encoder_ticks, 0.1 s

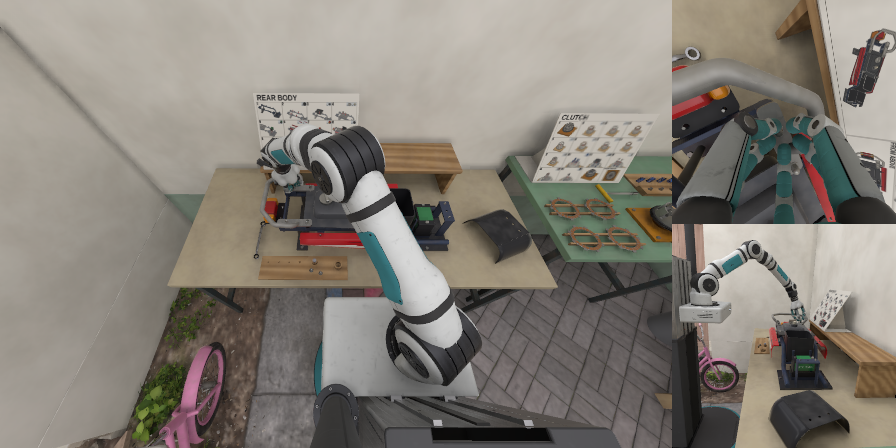R joints -36 47 79 -21 37 125, 670 378 209, 38 0 -93, 26 -96 10, 22, tips 0 -19 147, 17 -6 147, 12 15 146, -11 16 147, -18 -6 146. Torso joints 713. Base. Head 0 57. Camera 13 189 906, 54 0 -84, 0 -100 0
1637,2587,2945,1805,2471,3473,22,0,-19,147,17,-6,147,12,15,146,-11,16,147,-18,-6,146,713,0,0,2048,2049,2697

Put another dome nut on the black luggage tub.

1633,2565,2965,1813,2478,3451,22,0,-19,147,18,-7,147,11,15,147,-11,16,147,-17,-5,146,713,0,0,2048,2049,2697
